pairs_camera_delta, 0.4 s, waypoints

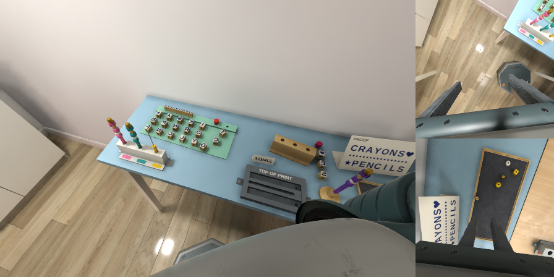R 724 143 498, -1 61 80, -19 78 -60, 32. L -557 64 278, 0 60 80, 94 -28 21, 128. Base. Camera 650, 0 -60 -80

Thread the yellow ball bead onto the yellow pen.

R: position x=+90 y=+96 z=+37 rotation rx=+0.0 ry=-0.8 rz=-2.0 | L: position x=+0 y=+0 z=+0 | base forward=+0 left=+0 turn_left=+0.0
